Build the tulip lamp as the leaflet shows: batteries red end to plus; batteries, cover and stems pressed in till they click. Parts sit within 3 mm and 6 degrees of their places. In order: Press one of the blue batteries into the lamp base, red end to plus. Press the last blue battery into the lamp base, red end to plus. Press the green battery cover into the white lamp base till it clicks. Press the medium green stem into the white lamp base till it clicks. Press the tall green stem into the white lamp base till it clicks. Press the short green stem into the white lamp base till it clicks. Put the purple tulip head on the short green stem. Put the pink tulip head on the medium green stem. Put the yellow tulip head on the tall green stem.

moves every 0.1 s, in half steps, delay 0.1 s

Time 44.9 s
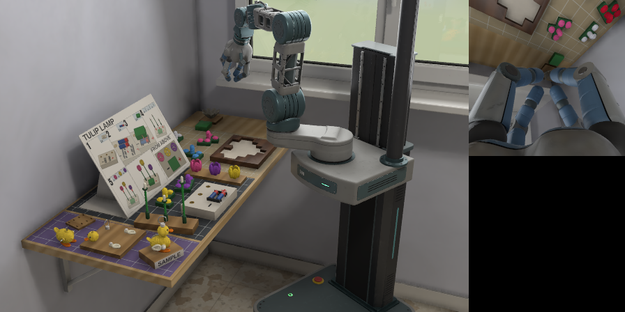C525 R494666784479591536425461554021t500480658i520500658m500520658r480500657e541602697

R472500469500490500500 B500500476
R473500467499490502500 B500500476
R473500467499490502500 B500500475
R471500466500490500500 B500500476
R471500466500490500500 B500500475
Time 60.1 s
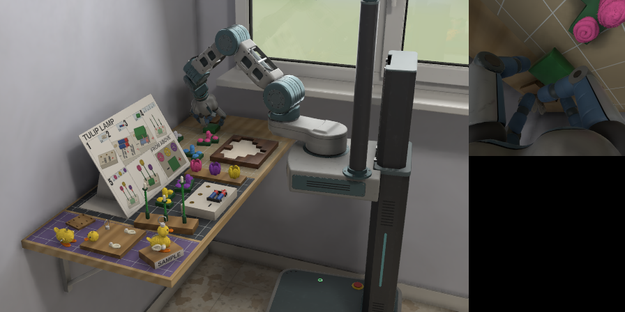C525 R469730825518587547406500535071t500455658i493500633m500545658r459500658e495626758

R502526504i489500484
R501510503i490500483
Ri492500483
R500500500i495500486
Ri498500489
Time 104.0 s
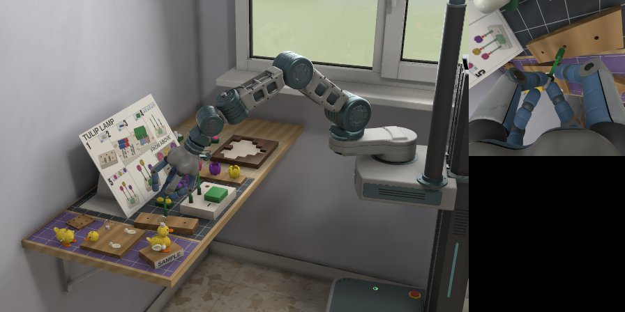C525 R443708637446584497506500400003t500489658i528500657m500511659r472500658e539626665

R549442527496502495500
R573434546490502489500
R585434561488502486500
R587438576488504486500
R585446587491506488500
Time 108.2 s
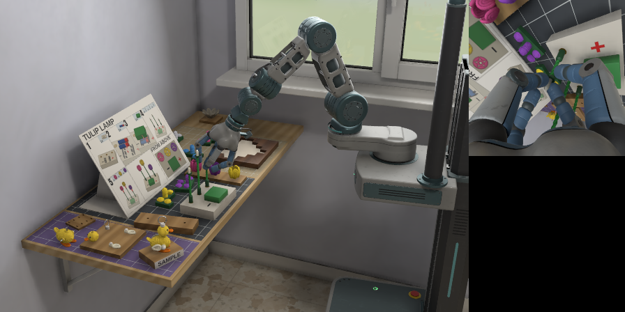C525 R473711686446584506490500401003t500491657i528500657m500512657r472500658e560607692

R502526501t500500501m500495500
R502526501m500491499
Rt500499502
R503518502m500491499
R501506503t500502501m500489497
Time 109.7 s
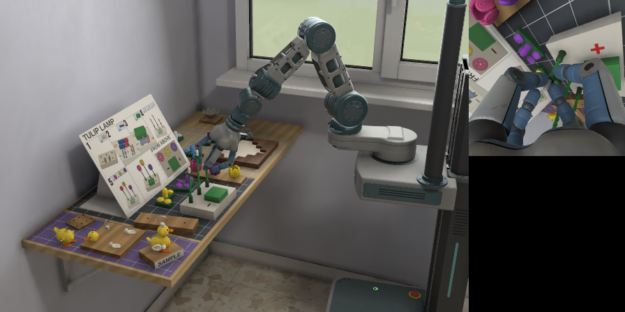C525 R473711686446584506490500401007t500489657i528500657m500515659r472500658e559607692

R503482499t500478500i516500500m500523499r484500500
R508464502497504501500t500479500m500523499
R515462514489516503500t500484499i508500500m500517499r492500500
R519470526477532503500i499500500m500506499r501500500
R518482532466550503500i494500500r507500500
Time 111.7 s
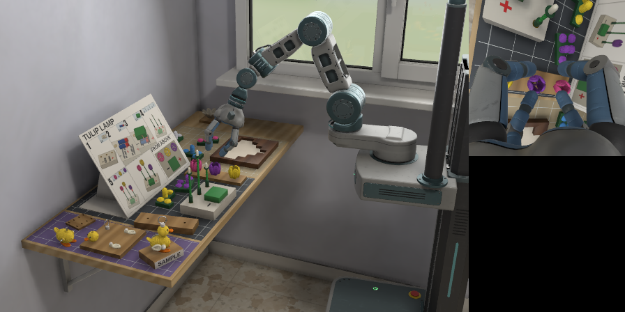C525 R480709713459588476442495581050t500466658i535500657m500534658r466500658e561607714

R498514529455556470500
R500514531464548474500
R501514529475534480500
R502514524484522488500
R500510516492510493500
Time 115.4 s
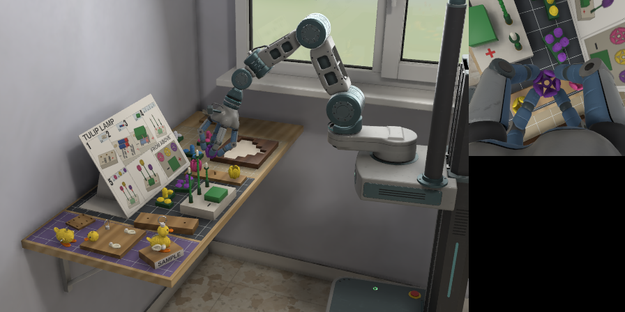C525 R475704704459589481491516598036t500473657i528500657m500528658r473500657e561607706

R484460427476496493500
R485478425470494491500
R489492437475496492500
R494504456483496494500
R496514479
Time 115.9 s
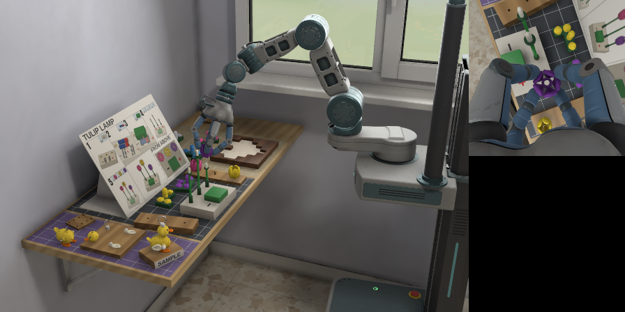C525 R473698688465587465490534594036t500473657i528500657m500528658r473500657e558608705

R498516496
hold
hold
hold
R501502503
R501506503
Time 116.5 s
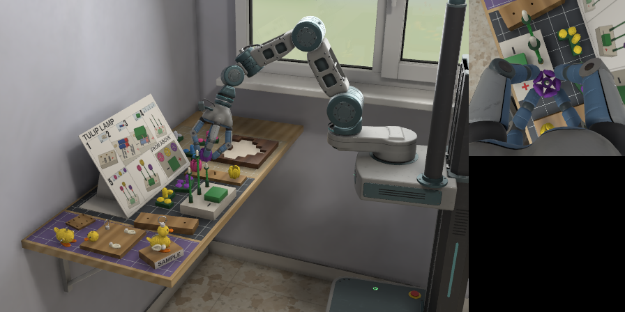C525 R472700687466586462489536593036t500473657i528500657m500528658r473500657e555609705

R501510503
R499510502
R500510500
R500512500
R500512500
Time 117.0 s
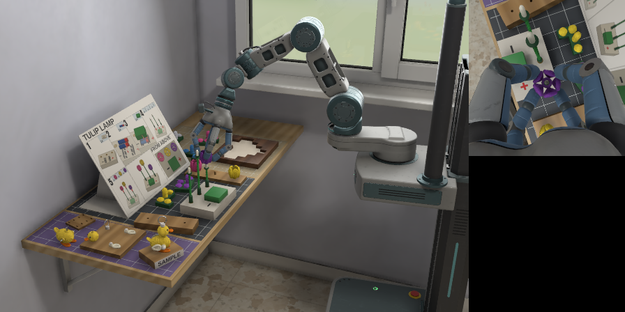C525 R472703687466586462489536593036t500473657i528500657m500528658r473500657e554610706

R500512500
R500512500
R501512498
R500510500
R500508500
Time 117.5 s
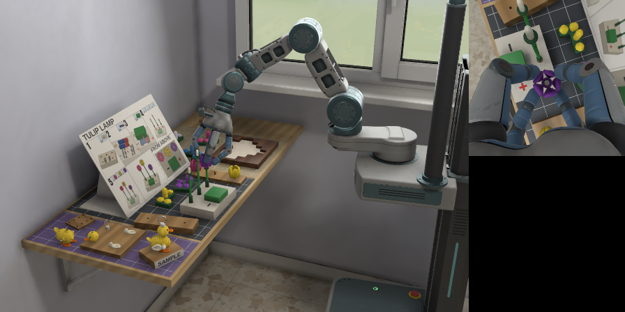C525 R472706687466586462489536593036t500473657i528500657m500528658r473500657e553611706

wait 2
R500502500t500506497i493500497m499490496r509500496
R500504500t500502499i498500499m500497499r503500499
R500502500t500499500i501500500m500501500r499500500
Rt500497500i503500500m500503500r497500500
R500500500t500495500i505500500m500505500r495500500
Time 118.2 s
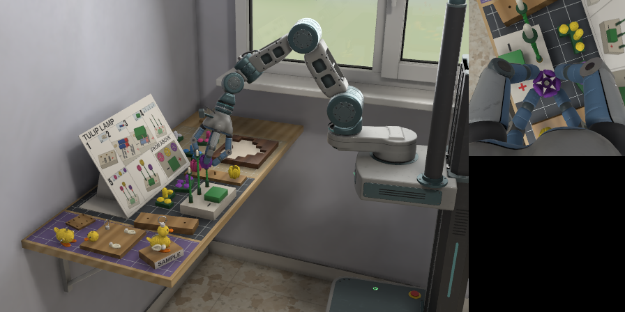C525 R472707687466586462489536593038t500472657i529500657m500528658r472500657e552611706

R502496501t500494500i507500500m500507500r493500500
R503486502i504500500m500505500r495500500
R504474505t500498500
R504462505
R504454509500504500500
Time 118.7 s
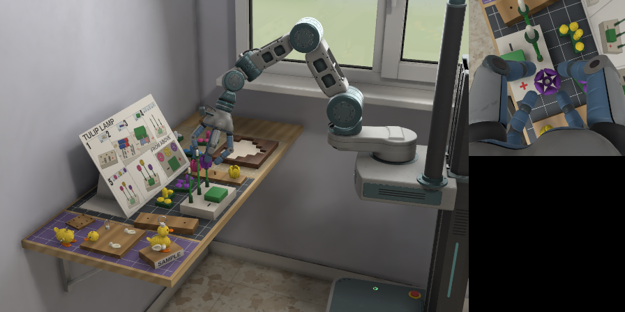C525 R473704687466586462489536593051t500465657i535500657m500535658r465500657e554610706

R500458535503516499500m500499500
R494468564505530496500
R488490586505548496500
R483512593505562496500
R479540593504572498500
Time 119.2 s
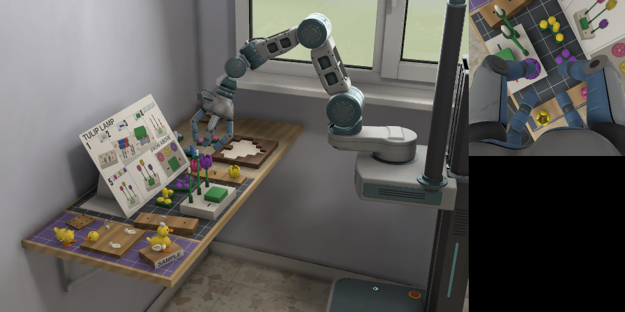C525 R471696702459588475515533593050t500465657i535500657m500534658r465500657e560607706

R474560589502578501500
R476566579500572504500
R479560565499560506500
R484548546499540506500
R486536531501520503500
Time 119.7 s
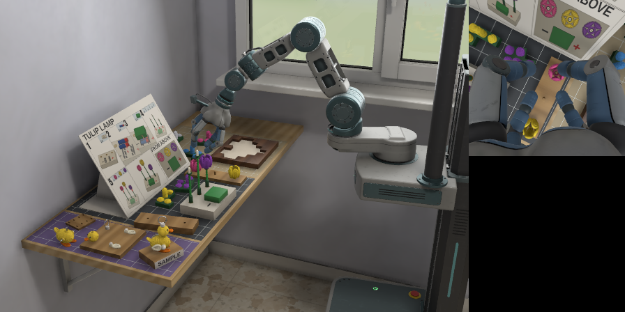C525 R465709722451587500562535571050t500465657i535500657m500534658r465500657e554610706

R492520516
R500506504502502501500
hold
hold
hold
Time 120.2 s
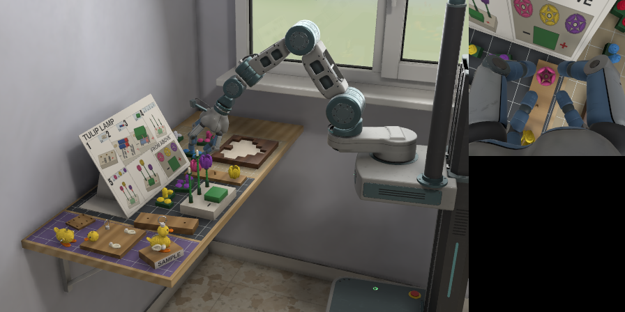C525 R464714726450587505568535565050t500465657i535500657m500534658r465500657e550613707

R496522500
R491542499500498500500
R487560499
R488562500
R493554500
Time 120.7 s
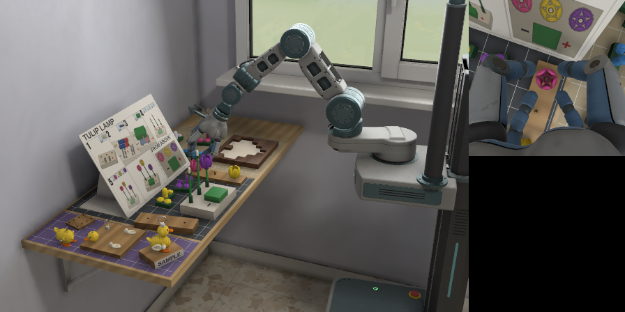C525 R462721726450587504567535565050t500465657i535500657m500534658r465500657e546616708

R493538500
R497520501
hold
hold
hold
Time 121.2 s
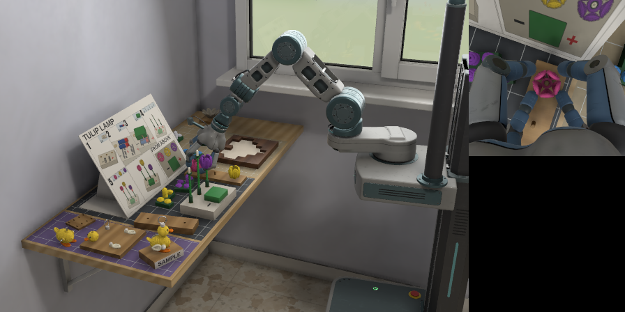C525 R461730726450587504567535565050t500465657i535500657m500534658r465500657e541621710

hold
Rt500511500i489500500m500488500r512500500
Rt500512500
Rt500512500i489500500m500487500r512500500
Rt500501499i500500499m500496498r502500499
Rt500504497i496500497m500491495r507500496
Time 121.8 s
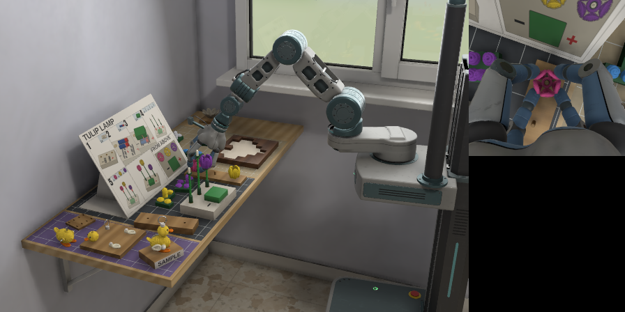C525 R461730726450587504567535565038t500472659i528500658m500529660r472500659e541621710

Rt500507496i491500495m500486493r511500494
R500494500t500508496i489500495m500486493r513500494
R500484500i490500496r512500495
R500474500
R500464500i491500497
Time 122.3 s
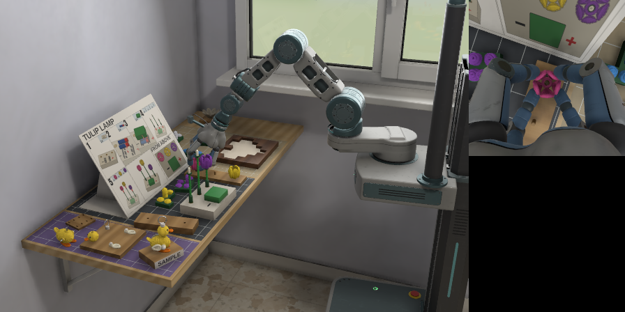C525 R461728726450587504567535565037t500472657i527500656m500528658r472500657e542620709

R499454490
R499442471
R498428450
R497414432497500501500
R495408420496498500500
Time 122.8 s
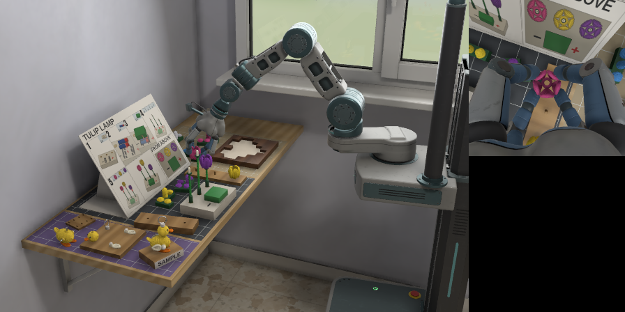C525 R461710717450586504567536565037t500472657i527500657m500528658r472500657e550612701

R495408413496498500500
R493410407496500500500
R494416403
R494422398
R494432394
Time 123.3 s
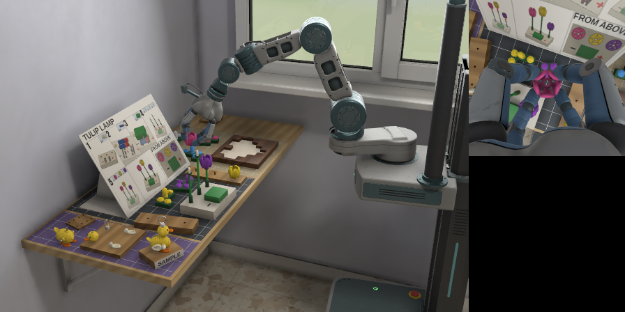C525 R459689695450586501567538564037t500472657i527500657m500528658r472500657e559607690

R496446387500502500500
R498464384503502499500
R501490393504502500500
R506518413504502500500
R508540440504502500500
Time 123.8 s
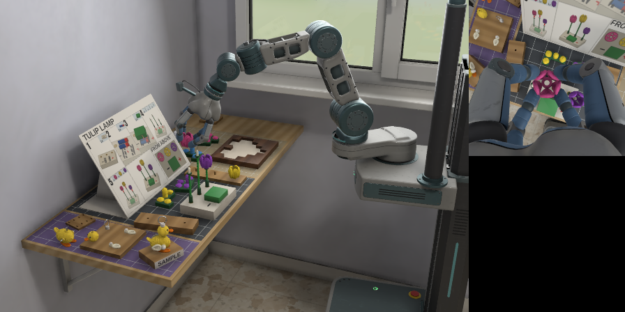C525 R459680666450586503568537564037t500472657i527500657m500528658r472500657e561606676

R505554465
R502552485
R502538497
R502520501500500500500
hold
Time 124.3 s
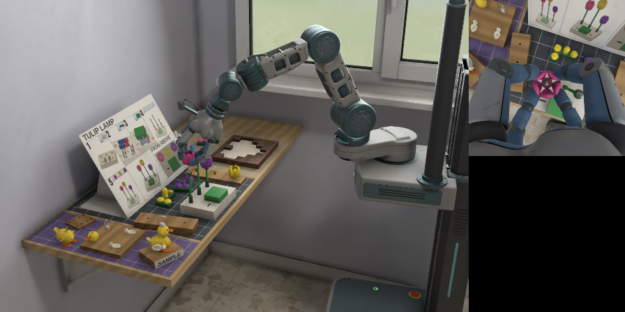C525 R461691660450586505568536564037t500472657i527500656m500528658r472500657e559608670

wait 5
R500498500
Ri492501497m499486494r512501494
hold
hold
R500502500i492501497m499486494r512501495
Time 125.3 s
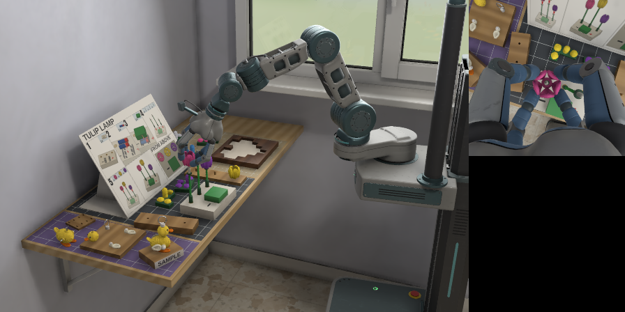C525 R461692660450586505568536564037t500473657i527500657m500528658r472500657e559608670

R501506498502502501500i492501497m499486494r512501495
R501508498i492501497m499486494r512501495
R501510498i492501497m499486494r512501495
R500512500i492501497m499486494r512501495
R500512500i492501497m499486494r512501495
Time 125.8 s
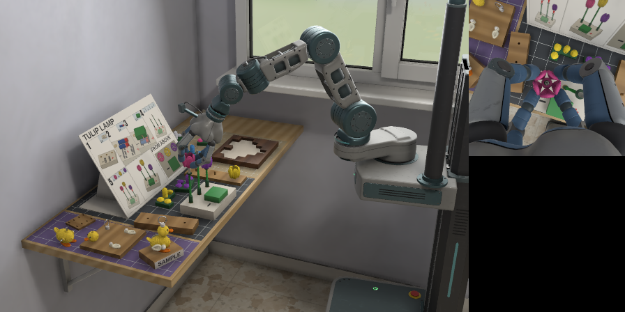C525 R461693659449586506568536564037t500473657i527500657m500528658r472500657e558609669

R500512500i492501497m499486494r512501495
R502512501i492501497m499486494r512501495
R502512501i492501497m499486494r512501495
R500512500i492501497m498486494r512501495
R500510500i492501497m498486494r512501495
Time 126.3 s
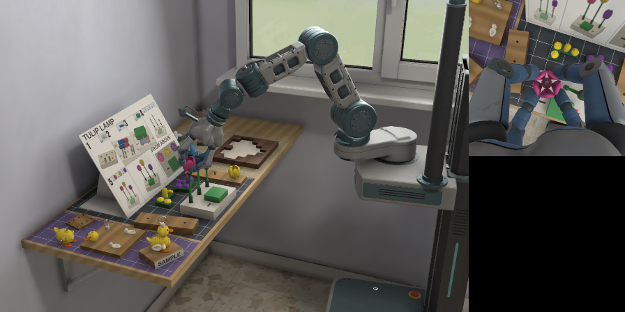C525 R461696659450586506569536563037t500472657i527500657m500528657r472500657e557609668

R500508500i492501497m498486494r512501495
Ri492501497m498486494r512501495
Ri492501497m498486494r512501495
Ri492501497m498486494r512501495
Ri492501497m498486494r512501495
Rt500505499i494501498m499489496r509501497
R499502502t500502500i498500500m500496499r503500499
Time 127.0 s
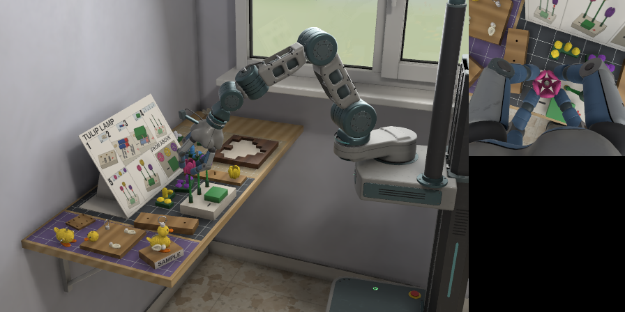C525 R461698659449586506568536564037t500472657i527500657m500528657r472500657e557610668

Rt500499500i501500500m500501500r499500500
Rt500497500i503500500m500503500r497500500
R500500500t500496500i504500500m500505500r496500500
R500498500
R500494500i503500500m500504500
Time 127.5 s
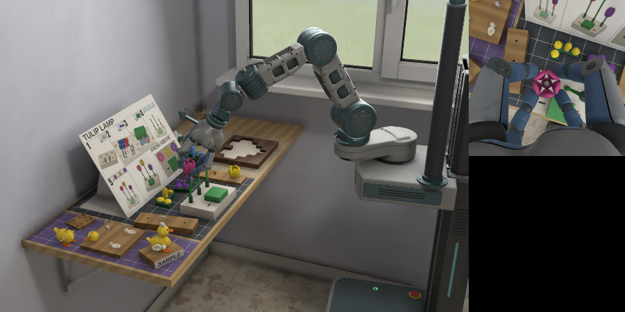C525 R461698660450586506569536563044t500469657i530500657m500532658r469500657e556610668

R503484499t500498500i503500500r498500500
R505474499
R507462500
R513456501t500499500r499500500
R538458507504494500500
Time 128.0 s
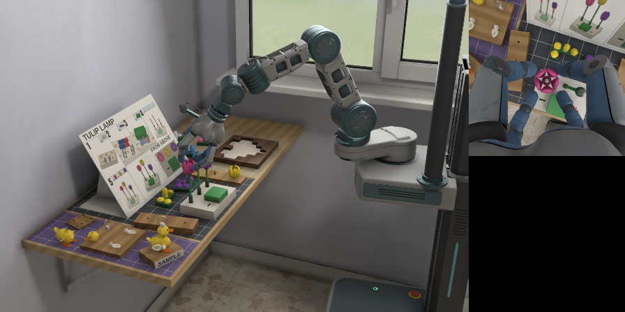C525 R462692659449586506568536564050t500466657i534500657m500535658r466500657e559608669

R569470518511486502500
R583486541517472503500
R580504565520462502500
R568526593519454500500
R554540608514450497500
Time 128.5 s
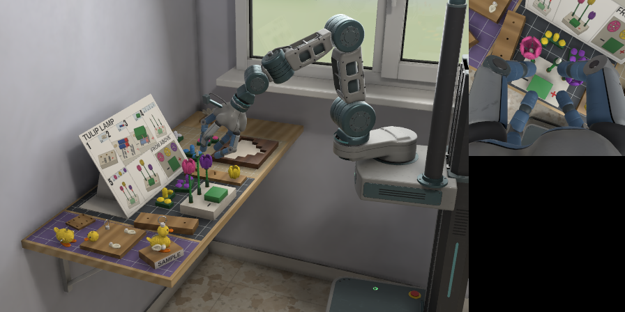C525 R479688670446584505551529581050t500466657i534500657m500535658r466500657e577602675

R544550616507446492500
R537558616499444490500
R536562615491442488500
R536562611485442486500
R534558598481452489500
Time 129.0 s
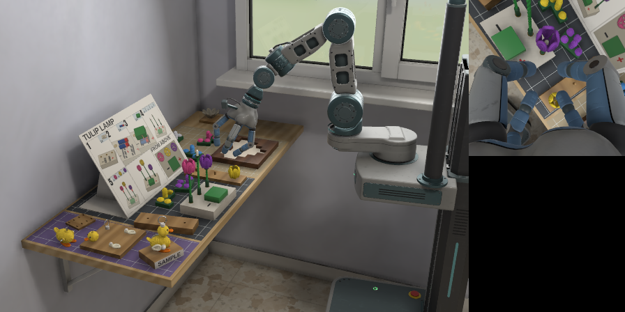C525 R490702698455587481508525597050t500466657i534500657m500535658r466500657e577602698

R530552581482464491500
R523542558487478494500
R517532538493490496500
R510518518
R504506505500500500500
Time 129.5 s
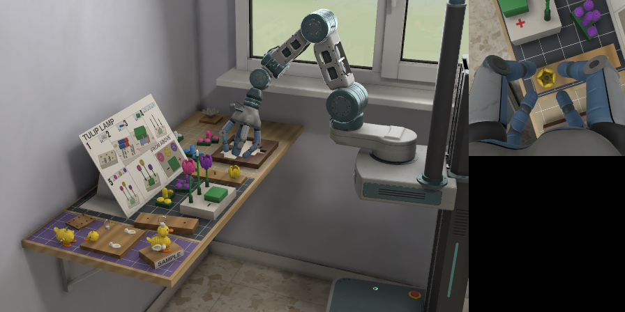C525 R497713714467586462487536593050t500466657i534500657m500535658r466500657e565607722

hold
hold
R497522498
R494544494500498500500
R491560492
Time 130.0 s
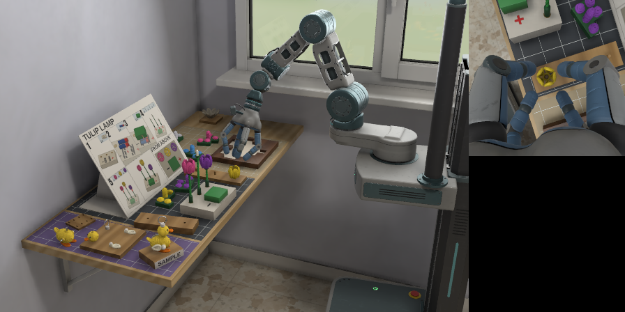C525 R497716714467586462487535593050t500466657i534500657m500535658r466500657e564608724

R491562492
R495552492
R496538495
R499520497
hold
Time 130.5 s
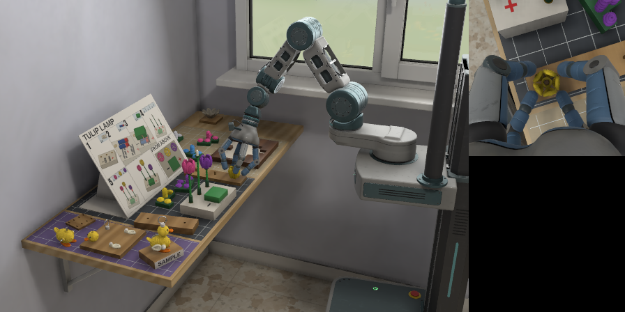C525 R495729712467586462486536592050t500466657i534500657m500535658r466500657e554614727

hold
R500498500
hold
Rt500512500i489500500m500487500r511500500
hold
Rt500512500i489500500m500487500r511500500
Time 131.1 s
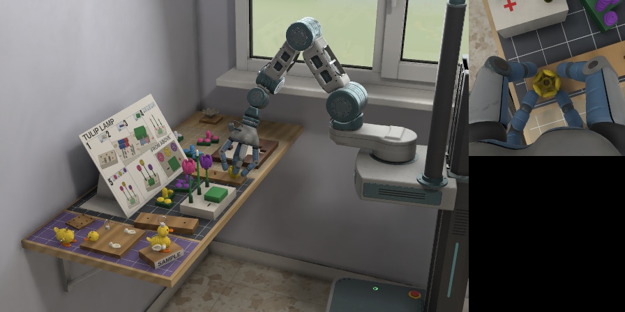C525 R495730712467586462486535592041t500471658i530500657m500530658r470500657e554615727

Rt500502499i499500499m500497498r501500499
Rt500505497i495500497m500492496r506500497
Rt500508495i490500495m500487493r511500494
R500496500t500509495i488500494m500485493r513500494
R500484500i489500495r512500495
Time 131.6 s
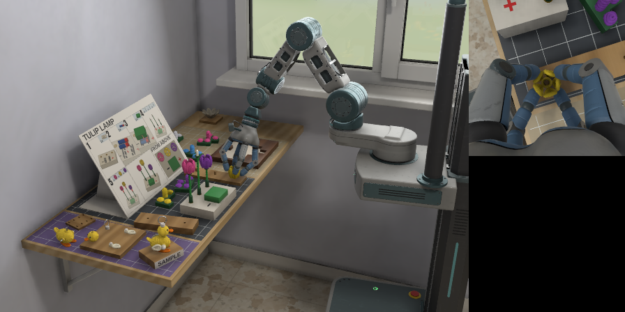C525 R495730712467586462486535592036t500473658i527500657m500528658r472500657e554615727

R500474500t500508497
R500464500i490500496
R492454490503502502500
R479444473513504506500
R469430455523506512500
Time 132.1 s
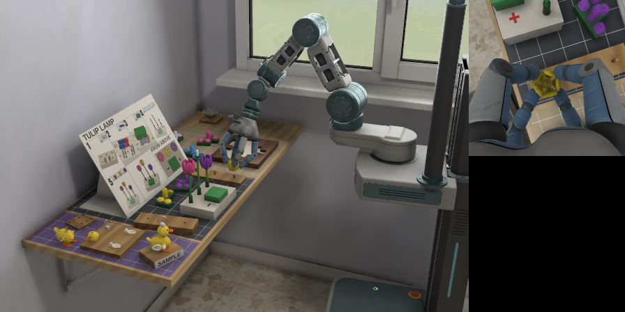C525 R494721711466587464487533593036t500473657i527500657m500527658r472500657e558611724

R460416443535510519500
R457402439535512519500
R456394438527510514500
R452396440509504505500
R447404437492498498500
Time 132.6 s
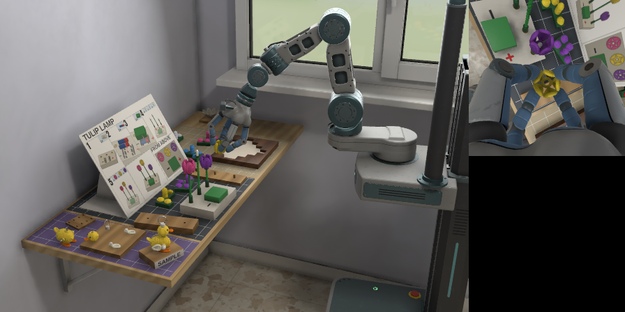C525 R482694695452587488492509599036t500473657i527500657m500527658r472500657e575602697

R442420430477494488500
R438442420465492481500
R443466428465492481500
R454488441475492487500
R469502458484494495500
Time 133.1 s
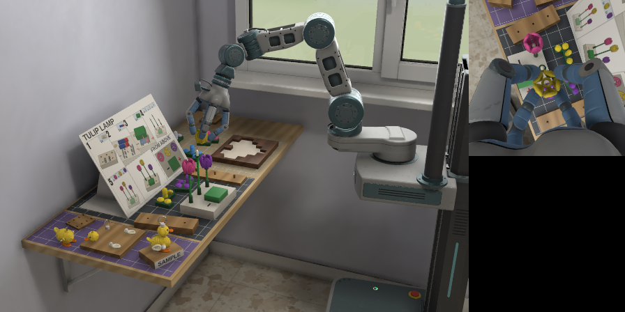C525 R469680678464588467489531595036t500473657i527500657m500527658r472500657e562605699

R487514478
R498516496497500501500
hold
hold
hold
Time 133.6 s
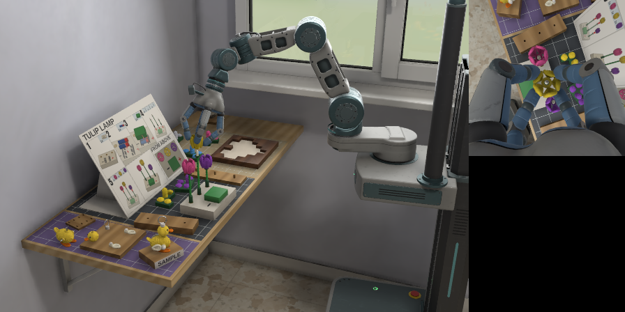C525 R466683674466586463488535593036t500473657i527500657m500527658r472500657e556608700

hold
R500502500
R500506500500502500500
R500510500
R499510502
R499510502
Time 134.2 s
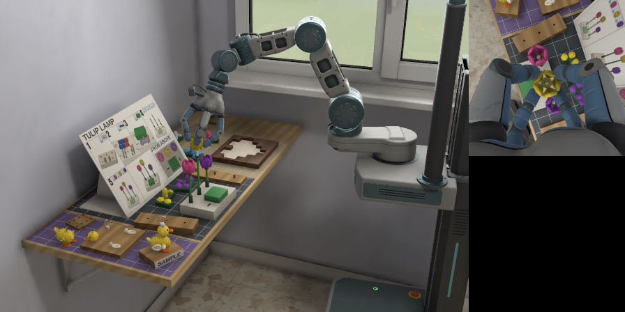C525 R466684674466586463489535593036t500473657i527500657m500527658r472500657e556608699

R502512501
R502512501
R500512500
R500512500
R500512500
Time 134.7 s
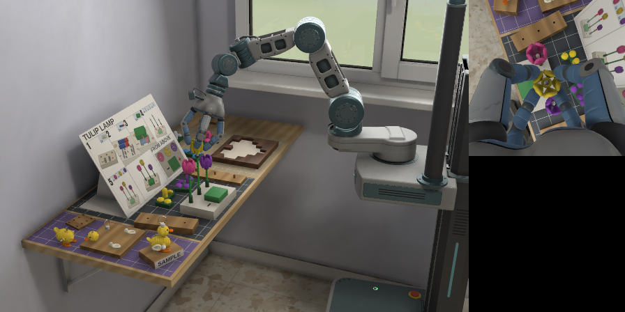C525 R466687674466586463489535593036t500473657i527500657m500527658r472500657e555609699

R500510500
R500508500
hold
hold
R500502500t500506498i493500498m500489496r509500497
R500504500t500502499i498500499m500496499r503500499
